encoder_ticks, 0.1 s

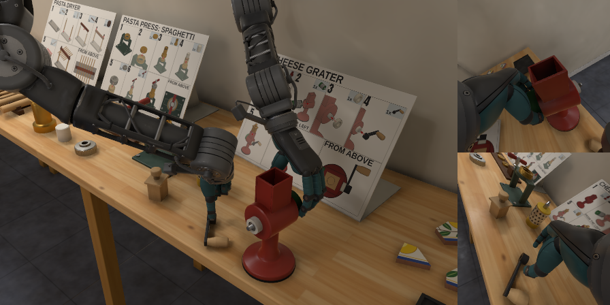R joints 21 19 -60 69 70 -69 -102, 315 -46 54, 0 0 -100, -67 74 0, 32, tips 15 14 124, 15 79 126, 6 43 74, -10 40 66. L joints 11 9 -46 82 -9 -53 57, 482 0 130, -1 -17 -98, -100 -2 1, 47, tips 15 -15 124, 21 -82 126, 4 -72 124, -12 -74 122. Torso joints 689. Camera 865 -547 637, -61 60 -52, 71 71 0
2284,2261,1361,2837,2841,1258,886,32,15,14,124,15,79,126,6,43,74,-10,40,66,2173,2151,1525,2986,1943,1442,2699,47,15,-15,124,21,-82,126,4,-72,124,-12,-74,122,689

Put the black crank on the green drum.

2286,2237,1361,2781,2843,1274,855,25,15,19,124,15,74,126,6,43,74,-10,40,66,2173,2151,1525,2985,1943,1442,2699,32,17,-34,121,20,-66,124,4,-73,123,-12,-74,122,689
